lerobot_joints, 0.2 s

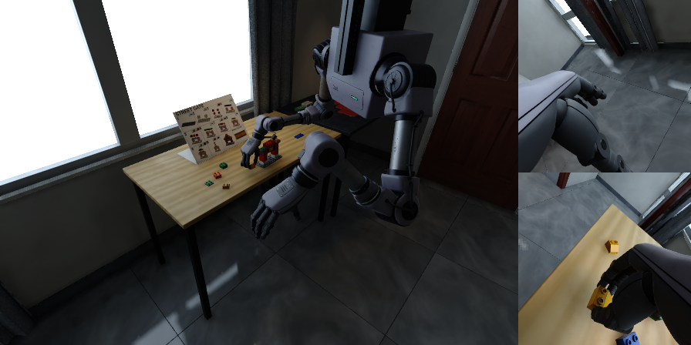R joints -24 26 117 34 -55 -19, 348 -323 49, 0 0 -100, 89 45 0, 25, tips 14 28 124, 22 68 125, 5 67 125, -12 41 58, -27 38 53. L joints 8 26 131 23 -99 17, 460 340 288, 0 0 -100, -100 0 0, 96, tips 15 12 123, 26 -105 124, 5 -106 125, -16 -106 122, -40 -102 103. Torso joints 533. Base. Camera 651 831 789, -24 -80 -55, -96 29 -1
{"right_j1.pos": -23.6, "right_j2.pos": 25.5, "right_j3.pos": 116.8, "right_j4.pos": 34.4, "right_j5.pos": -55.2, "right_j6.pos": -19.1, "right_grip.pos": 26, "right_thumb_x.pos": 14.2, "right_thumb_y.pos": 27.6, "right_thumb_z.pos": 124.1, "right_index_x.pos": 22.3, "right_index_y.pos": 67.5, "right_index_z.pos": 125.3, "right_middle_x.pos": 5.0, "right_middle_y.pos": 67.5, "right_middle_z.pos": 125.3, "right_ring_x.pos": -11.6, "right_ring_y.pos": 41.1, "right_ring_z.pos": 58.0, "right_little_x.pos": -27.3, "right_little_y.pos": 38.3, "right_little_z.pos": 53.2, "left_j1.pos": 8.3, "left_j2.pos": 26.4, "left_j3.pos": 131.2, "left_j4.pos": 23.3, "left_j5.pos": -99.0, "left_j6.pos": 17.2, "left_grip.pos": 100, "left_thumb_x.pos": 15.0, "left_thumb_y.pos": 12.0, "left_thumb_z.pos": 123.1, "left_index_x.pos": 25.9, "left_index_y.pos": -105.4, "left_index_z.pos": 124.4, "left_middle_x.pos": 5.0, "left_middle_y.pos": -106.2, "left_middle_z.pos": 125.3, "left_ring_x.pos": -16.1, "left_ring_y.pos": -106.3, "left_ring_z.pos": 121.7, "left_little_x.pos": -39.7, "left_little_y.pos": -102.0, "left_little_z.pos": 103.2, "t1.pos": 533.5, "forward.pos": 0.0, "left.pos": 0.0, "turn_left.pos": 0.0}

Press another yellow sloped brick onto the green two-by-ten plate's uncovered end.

{"right_j1.pos": -20.7, "right_j2.pos": 37.8, "right_j3.pos": 116.0, "right_j4.pos": 54.1, "right_j5.pos": -57.9, "right_j6.pos": -33.2, "right_grip.pos": 11, "right_thumb_x.pos": 20.9, "right_thumb_y.pos": 70.6, "right_thumb_z.pos": 103.0, "right_index_x.pos": 20.3, "right_index_y.pos": 42.8, "right_index_z.pos": 116.3, "right_middle_x.pos": 5.0, "right_middle_y.pos": 44.6, "right_middle_z.pos": 115.1, "right_ring_x.pos": -11.6, "right_ring_y.pos": 42.1, "right_ring_z.pos": 56.0, "right_little_x.pos": -27.3, "right_little_y.pos": 39.3, "right_little_z.pos": 51.2, "left_j1.pos": 8.3, "left_j2.pos": 26.3, "left_j3.pos": 131.2, "left_j4.pos": 23.2, "left_j5.pos": -99.0, "left_j6.pos": 17.2, "left_grip.pos": 100, "left_thumb_x.pos": 15.0, "left_thumb_y.pos": 12.0, "left_thumb_z.pos": 123.1, "left_index_x.pos": 25.9, "left_index_y.pos": -105.4, "left_index_z.pos": 124.4, "left_middle_x.pos": 5.0, "left_middle_y.pos": -106.2, "left_middle_z.pos": 125.3, "left_ring_x.pos": -16.1, "left_ring_y.pos": -106.3, "left_ring_z.pos": 121.7, "left_little_x.pos": -39.7, "left_little_y.pos": -102.0, "left_little_z.pos": 103.2, "t1.pos": 533.5, "forward.pos": 0.2, "left.pos": 0.1, "turn_left.pos": 0.0}
